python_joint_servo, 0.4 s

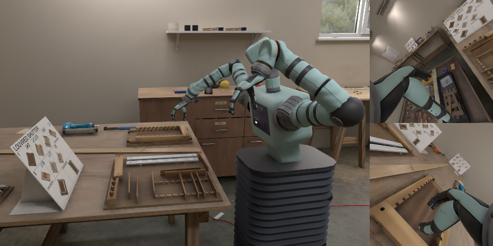R joints 52 124 -73 108 135 -25 -12, 402 -547 926, 0 5 -100, 100 2 0, 43, tips 13 11 105, 20 67 105, 5 67 105. L joints 151 117 -91 127 145 -131 104, 341 363 1204, 0 1 -100, -94 -34 0, 81, tips 13 10 103, 18 -89 104, 3 -90 105. Torso joints 199. Base. Camera 706 1297 1441, -17 -95 -28, -98 18 0
right.servo_j([0.901, 2.168, -1.277, 1.889, 2.363, -0.438, -0.212])
right.gripper.move(0.043)
right.move_thumb(0.013, 0.011, 0.105)
right.move_index(0.020, 0.067, 0.105)
right.move_middle(0.005, 0.067, 0.105)
left.servo_j([2.642, 2.046, -1.594, 2.217, 2.536, -2.282, 1.812])
left.gripper.move(0.081)
left.move_thumb(0.013, 0.010, 0.103)
left.move_index(0.018, -0.089, 0.104)
left.move_middle(0.003, -0.090, 0.105)
torso.move(0.199)
base.move(0.000, 0.000, 0.000)

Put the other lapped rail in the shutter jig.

right.servo_j([0.922, 2.167, -1.308, 1.877, 2.402, -0.438, -0.260])
right.gripper.move(0.044)
right.move_index(0.020, 0.066, 0.105)
left.servo_j([2.646, 2.032, -1.580, 2.227, 2.560, -2.302, 1.849])
base.move(0.010, 0.087, 0.160)
